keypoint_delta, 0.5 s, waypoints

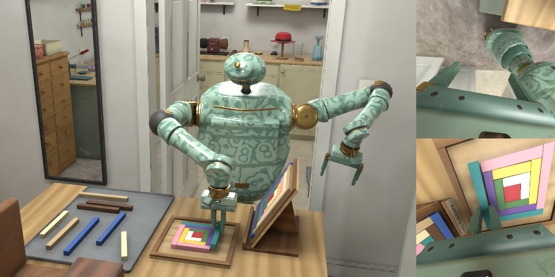R 48 753 1270, 1 100 0, -98 1 20, 16. L 512 695 1557, -13 96 23, -94 -19 26, 110. Base. Camera 806, 1 33 94, 100 -2 0

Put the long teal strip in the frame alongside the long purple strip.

R499515501492500501506500498 L500500500 B500500500
